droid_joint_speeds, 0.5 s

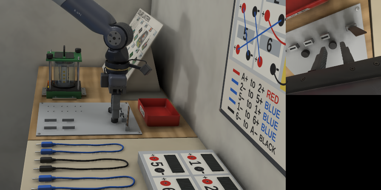R joints 26 63 58 0 58 -24, 584 -256 840, 0 0 -100, -4 -100 0, 34. Torso joints 520. Base. Camera 425 -1413 1283, 19 93 -31, 98 -18 7

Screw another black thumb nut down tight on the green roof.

[0.00, 0.06, -0.02, 0.00, -0.04, 0.09, 0.73, 0.000, 0.000, 0.000, 0.000]
